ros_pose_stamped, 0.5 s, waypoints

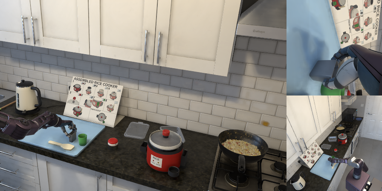R 651 -232 55, 21 -52 -82, 96 26 9, 46, tips 13 10 104, 20 68 105, 6 68 105, -8 34 52, -18 33 47. Base. Camera -334 -1437 991, 76 52 -40, 58 -81 5
pose: {position: {x: 0.6507, y: -0.2319, z: 0.0552}, orientation: {x: 0.592, y: 0.749, z: -0.146, w: 0.258}}
gripper: {position: 0.0460}
thumb: {thumb_x: 0.0129, thumb_y: 0.0096, thumb_z: 0.1044}
index: {index_x: 0.0200, index_y: 0.0678, index_z: 0.1050}
middle: {middle_x: 0.0056, middle_y: 0.0685, middle_z: 0.1049}
ring: {ring_x: -0.0078, ring_y: 0.0336, ring_z: 0.0525}
little: {little_x: -0.0176, little_y: 0.0331, little_z: 0.0473}
base: {forward: 0.0000, left: 0.0000, turn_left: 0.000}

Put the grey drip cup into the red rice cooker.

pose: {position: {x: 0.6510, y: -0.2323, z: 0.0724}, orientation: {x: 0.595, y: 0.748, z: -0.146, w: 0.255}}
gripper: {position: 0.0313}
thumb: {thumb_x: 0.0137, thumb_y: 0.0248, thumb_z: 0.1026}
index: {index_x: 0.0194, index_y: 0.0607, index_z: 0.1043}
middle: {middle_x: 0.0055, middle_y: 0.0604, middle_z: 0.1032}
ring: {ring_x: -0.0083, ring_y: 0.0335, ring_z: 0.0496}
little: {little_x: -0.0177, little_y: 0.0342, little_z: 0.0440}
